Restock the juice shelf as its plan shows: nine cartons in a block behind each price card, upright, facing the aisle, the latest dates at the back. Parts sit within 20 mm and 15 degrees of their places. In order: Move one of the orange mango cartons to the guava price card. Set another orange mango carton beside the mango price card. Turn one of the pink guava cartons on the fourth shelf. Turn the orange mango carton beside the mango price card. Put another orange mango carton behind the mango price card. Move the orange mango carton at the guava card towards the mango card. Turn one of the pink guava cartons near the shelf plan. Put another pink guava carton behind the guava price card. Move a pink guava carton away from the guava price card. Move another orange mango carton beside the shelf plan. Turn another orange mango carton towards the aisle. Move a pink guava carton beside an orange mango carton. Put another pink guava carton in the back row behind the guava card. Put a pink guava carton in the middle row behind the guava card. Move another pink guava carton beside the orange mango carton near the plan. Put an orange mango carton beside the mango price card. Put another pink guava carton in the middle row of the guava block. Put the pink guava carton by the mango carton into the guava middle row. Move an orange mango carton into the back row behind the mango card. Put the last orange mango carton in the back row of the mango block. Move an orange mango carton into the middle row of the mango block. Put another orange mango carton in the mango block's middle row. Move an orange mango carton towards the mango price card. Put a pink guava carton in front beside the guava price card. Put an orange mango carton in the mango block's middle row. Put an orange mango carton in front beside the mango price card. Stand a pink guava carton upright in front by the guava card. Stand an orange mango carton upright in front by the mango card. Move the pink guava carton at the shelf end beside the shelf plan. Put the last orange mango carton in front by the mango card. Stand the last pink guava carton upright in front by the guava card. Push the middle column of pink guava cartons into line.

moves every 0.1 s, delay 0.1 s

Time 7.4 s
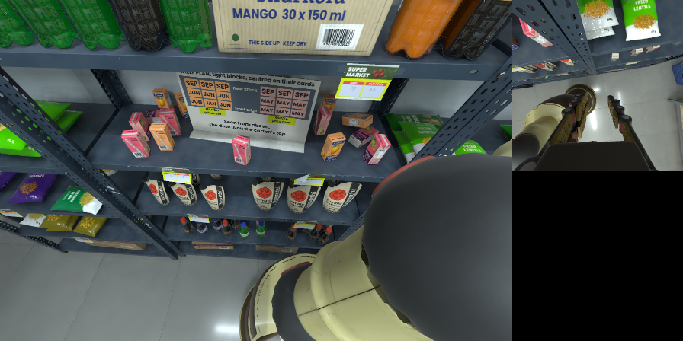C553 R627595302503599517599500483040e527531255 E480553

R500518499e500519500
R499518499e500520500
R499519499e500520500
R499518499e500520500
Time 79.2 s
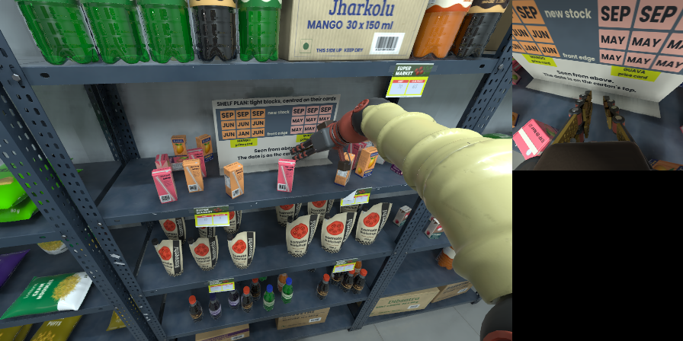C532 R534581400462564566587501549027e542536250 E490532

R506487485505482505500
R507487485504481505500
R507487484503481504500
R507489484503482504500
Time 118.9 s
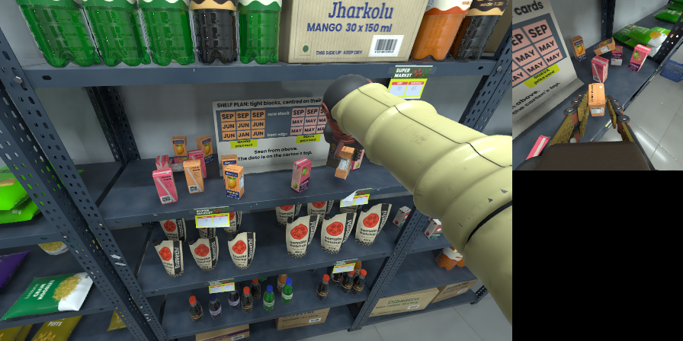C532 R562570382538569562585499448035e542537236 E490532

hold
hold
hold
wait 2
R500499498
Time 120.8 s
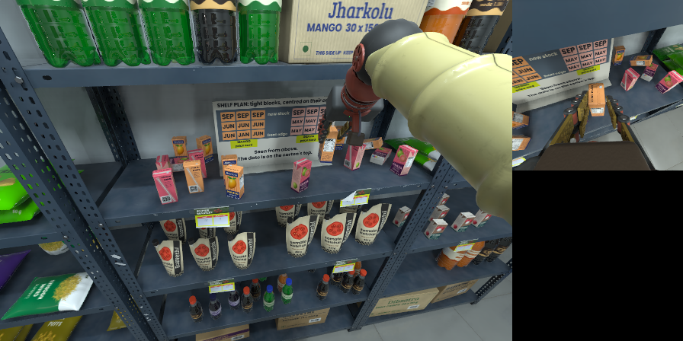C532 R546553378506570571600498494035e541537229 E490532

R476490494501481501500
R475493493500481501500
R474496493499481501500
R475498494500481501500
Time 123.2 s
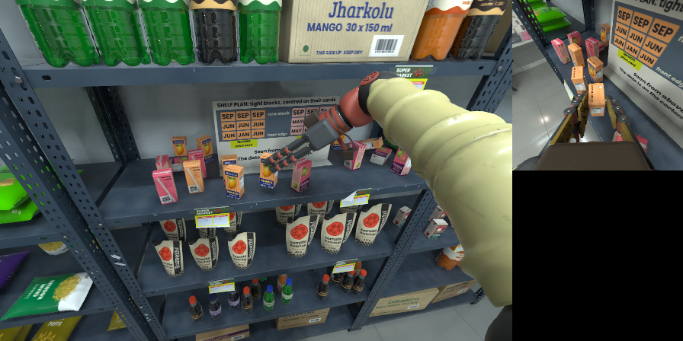C532 R511571373434569529540499592035e542537250 E490532

R499515501500495499500
R499517502500496500500
R500513500501498500513
R501506498
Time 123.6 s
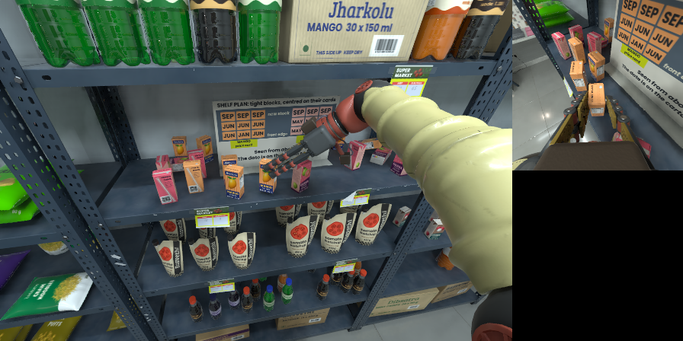C532 R510577374433570526535499594035e542537252 E490532

hold
hold
hold
hold
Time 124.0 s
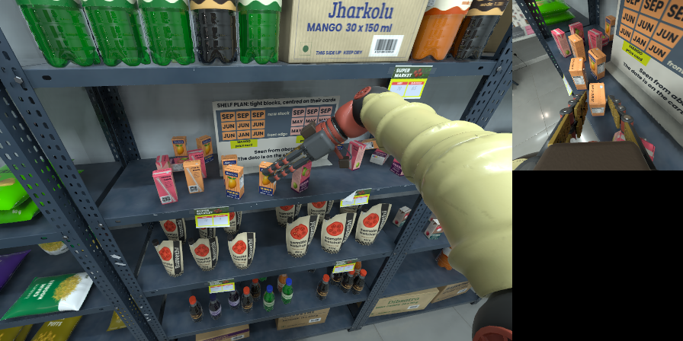C532 R510579373433570526535498594048e542537252 E490532

R501499499
hold
hold
R505494497500500500509
R510489495
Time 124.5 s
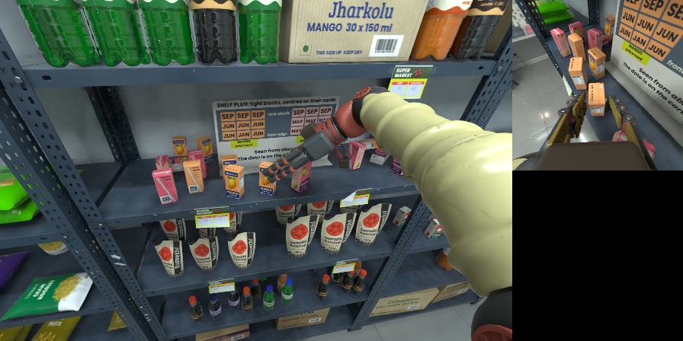C532 R511579373433570526535498594049e542537252 E490532

R513485495
R514483497501501501500
R515480501501504501500
R518478504501506501500
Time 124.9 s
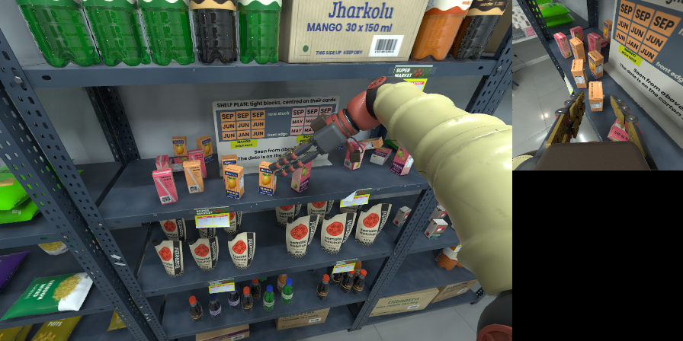C532 R516573372433569527536498593058e542537251 E490532

R525482506501508502500
R534487508501510503500
R542491510502512503500
R548494512502514502500
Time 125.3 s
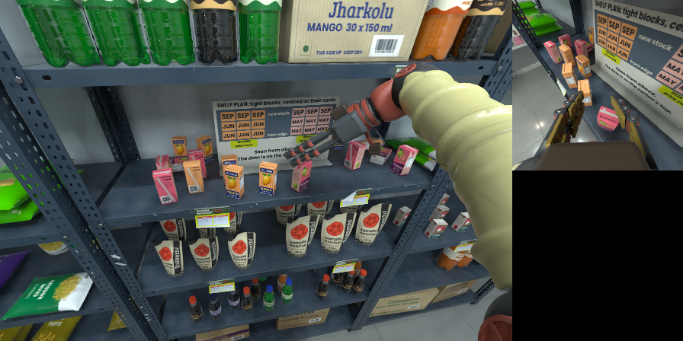C532 R528566376435566537548498588058e543537251 E490532

R550499514502515502500
R550503515502515502500
R549505516502515502500
R549505517502515501500
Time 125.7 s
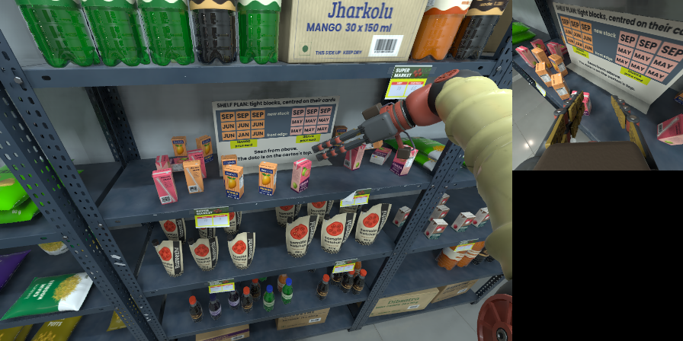C532 R550566382442563552566498575058e544537253 E490532

R549505517502515501500
R549505517502515501500
R547504517501515501500
R543504516501514501500
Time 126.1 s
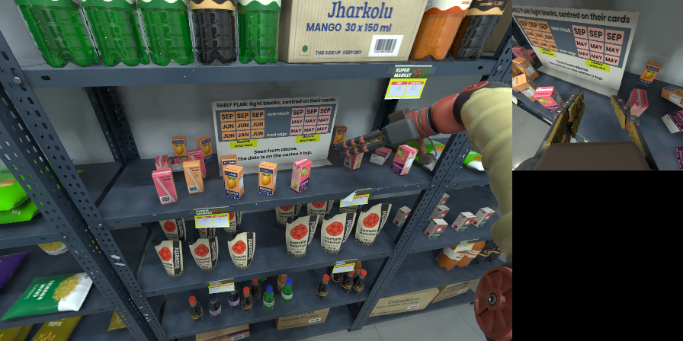C532 R571569390453560565581499559058e547537257 E490532

R534504514501511500500
R523503511501508500500
R511501505
hold
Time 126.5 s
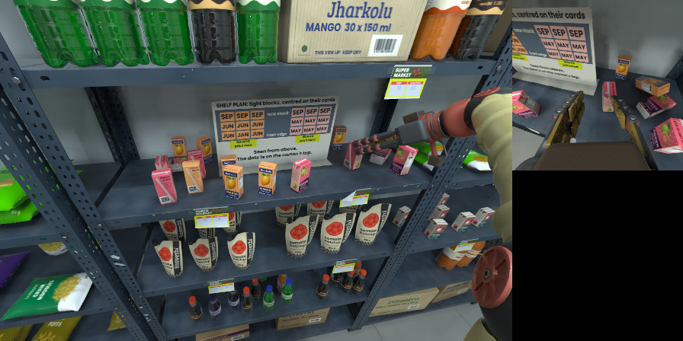C532 R585571396462559571588500547058e551538261 E490532

R499498498
hold
R499499499
hold
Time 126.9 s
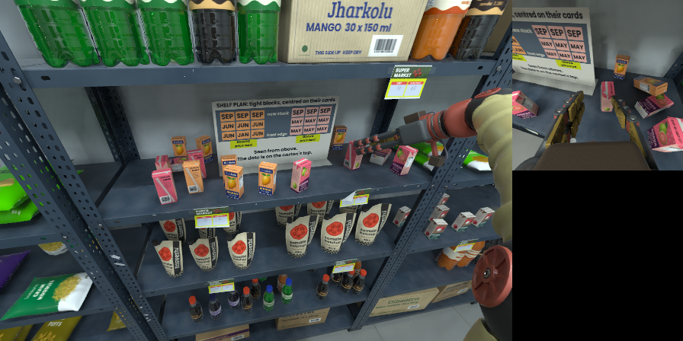C532 R585571396463559571588499547058e551538261 E490532

hold
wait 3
R497498498
hold
hold
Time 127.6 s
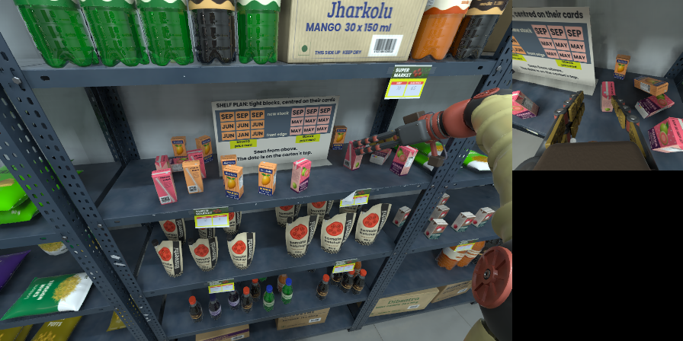C532 R585571396462559571588499547058e551538261 E490532

R499498499
hold
R500498499
R505500503
R510503508
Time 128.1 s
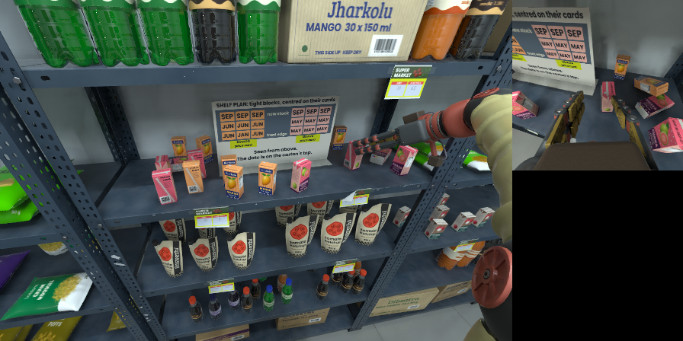C532 R585571396463559571588499547058e551538261 E490532

R511507512500499501500
R508508513501498501500
R501510512
R494509512
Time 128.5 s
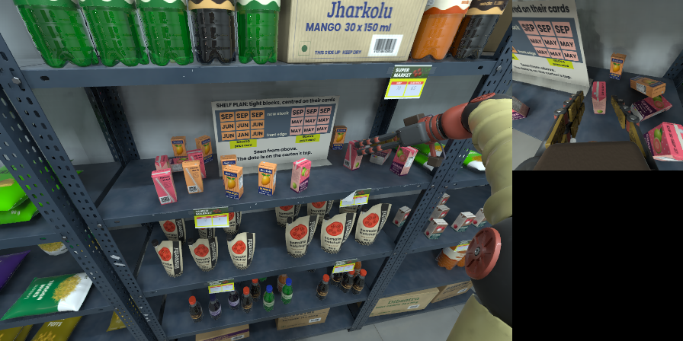C532 R589575402461559571587500549058e555540267 E490532

R491507509
R494505507
R497502503
hold
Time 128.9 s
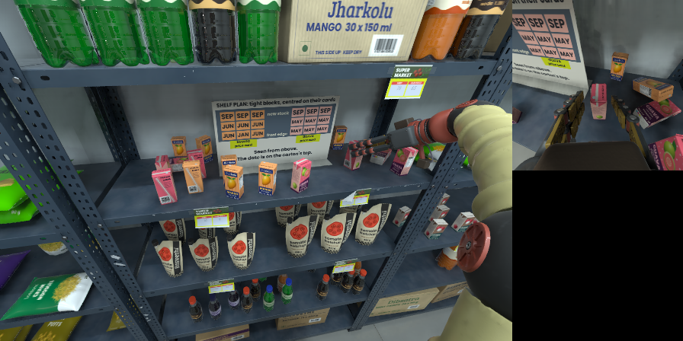C532 R587579406461558571587500549058e556541269 E490532

hold
R499498498500500500460
R499498499500500500460
R499498499500500500460
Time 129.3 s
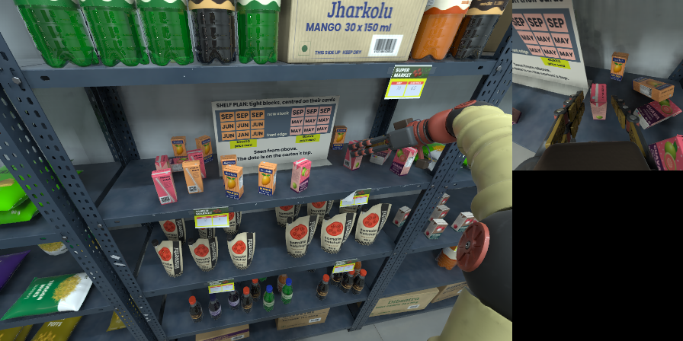C532 R587579406461558571587500549058e556541270 E490532

hold
hold
R499498498500500499460
R499498498500500499460
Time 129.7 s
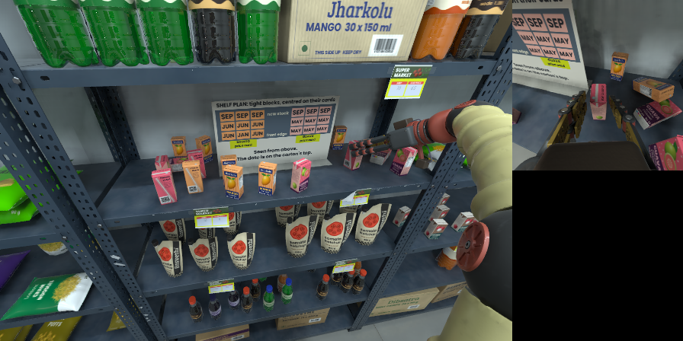C532 R587579406461559571587500549044e556541270 E490532

R499498499500500500460
hold
hold
R499497499
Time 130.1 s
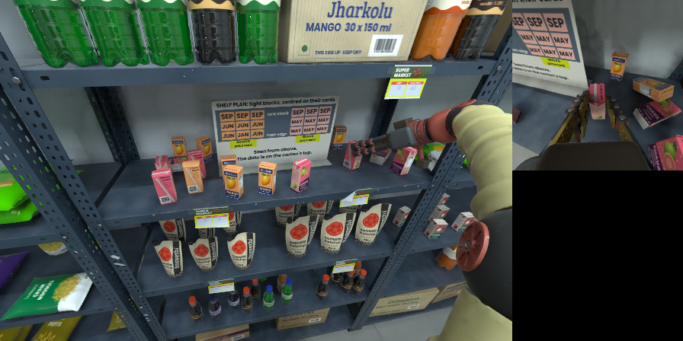C532 R587579407461559571587500549033e556541270 E490532

R499491498
R499483498500501500500
R497482497500504500500
R496486497500505499500
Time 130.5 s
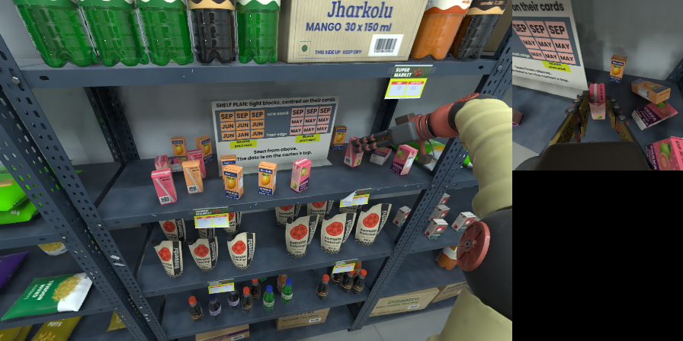C532 R587575406462559571588500547032e556541269 E490532

R497491498501504499500
hold
hold
hold
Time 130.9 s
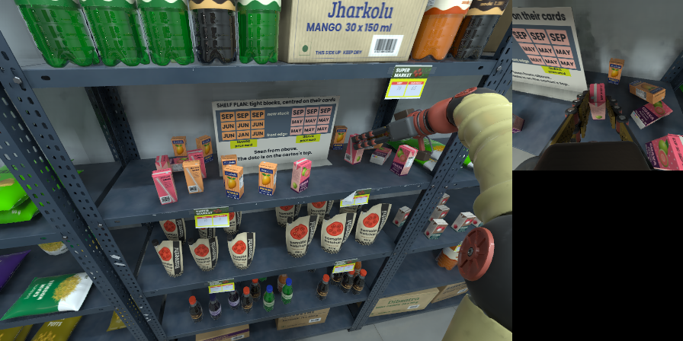C532 R586573406466559573590499543032e554540267 E490532

hold
hold
R497497498500505500500
R496497498499510499500
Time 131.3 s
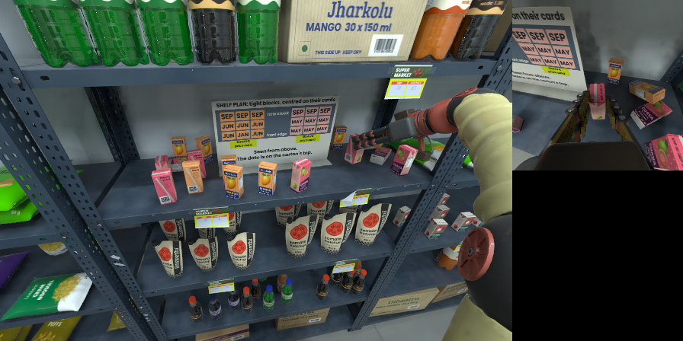C532 R586573406466559573591499542032e554540267 E490532

R493496496499514498500
R492497496499517499500
R492498496499519499500
R493499496499519499500
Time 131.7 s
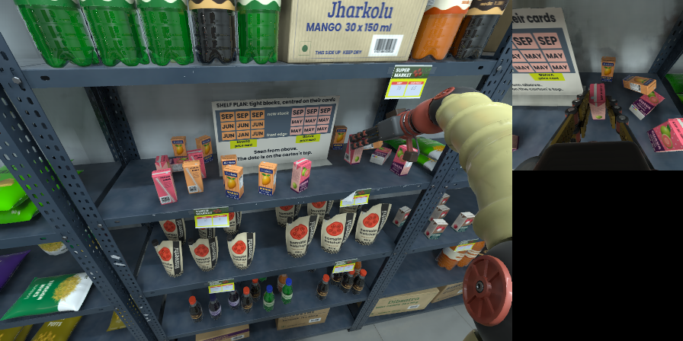C532 R584572406485561578598498521032e548538260 E490532

R494499496499519499500
R494498495499519499500
R494498495500518499500
R494498496501516499500
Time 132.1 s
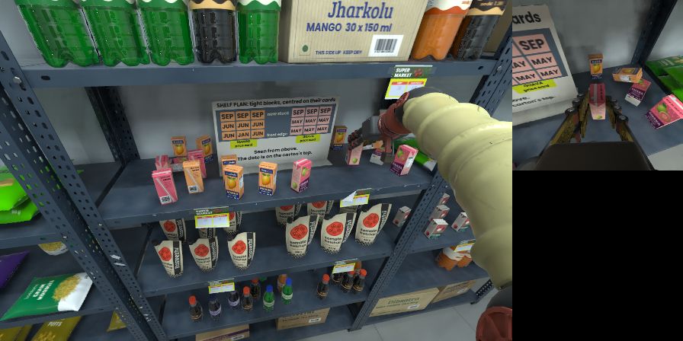C532 R581573405508562578600496492032e543537252 E490532

R495499497501516500500
R496499497501516500500
R496499498501516500500
R495499497501516500500
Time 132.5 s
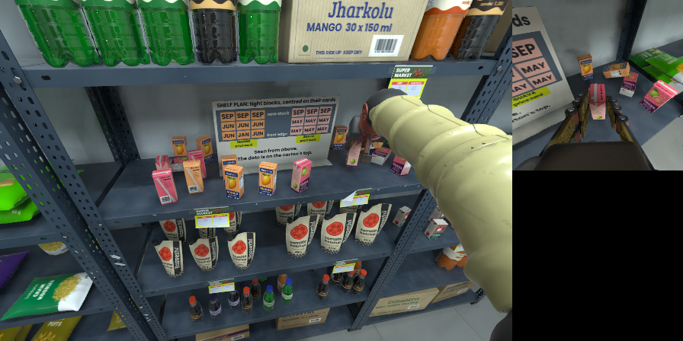C532 R579573404530560574594496465032e542537249 E490532

R495499497502517499500
R495499497503518498500
R494500498503519498500
R494500498502519499500
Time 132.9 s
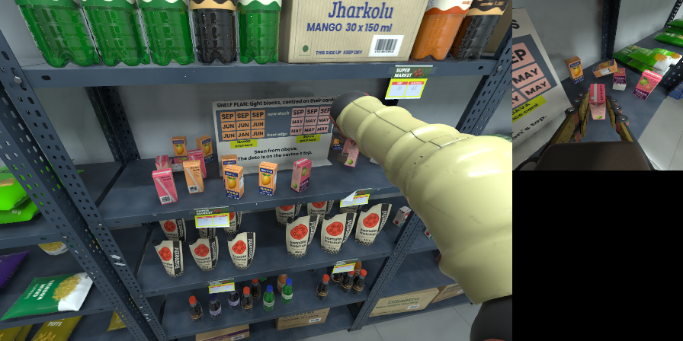C532 R577573403547557567583496445032e541537252 E490532

R494498498503519498500
R493497497503519498500
R493497497502519499500
R493496498502519499500
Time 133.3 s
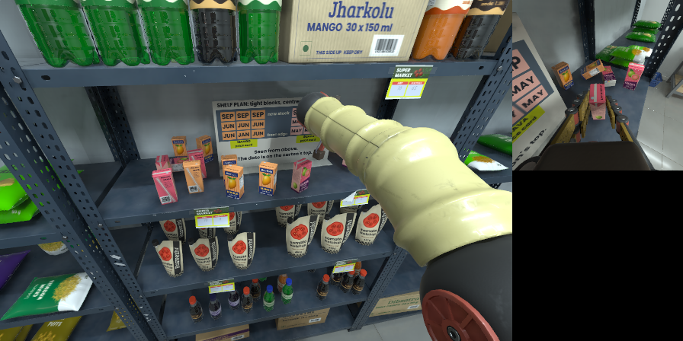C532 R574573403566554553564497423032e540538260 E490532

R493498499502519499500
R493499499501519499500
R493500498501519500500
R493501498501517500500
